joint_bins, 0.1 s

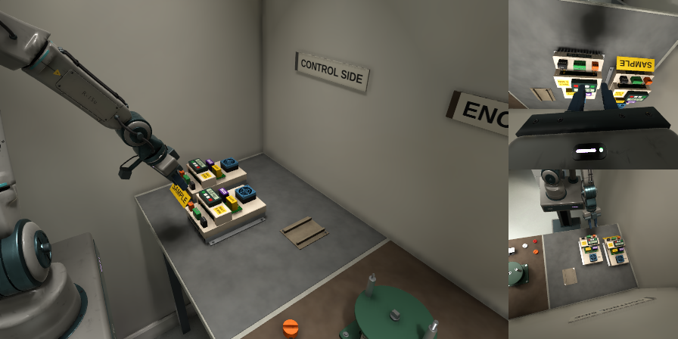R joints -83 21 -51 134 34 11 -8, 423 239 167, 41 10 -91, -24 97 0, 29. Torso joints 590. Camera 246 -512 670, 42 74 -53, 86 -50 -2

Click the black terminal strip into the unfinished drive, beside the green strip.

129 128 131 128 128 127 127 68 128
